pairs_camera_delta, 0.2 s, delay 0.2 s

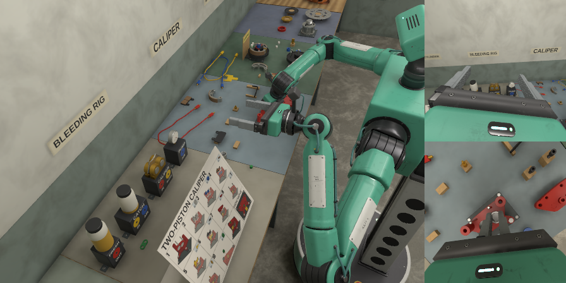R 267 -160 1580, -17 45 88, 80 -46 39, 15. L 84 -82 923, -89 -22 40, 45 -48 75, 110. Base. Camera 1099, -6 -70 -71

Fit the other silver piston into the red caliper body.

R: position x=-7 y=-29 z=-37 rotation rx=-0.1 ry=-0.3 rz=-0.4 grip=+10 | L: position x=+1 y=+0 z=-1 rotation rx=+0.0 ry=-0.1 rz=+0.1 | base forward=+0 left=+0 turn_left=+0.0
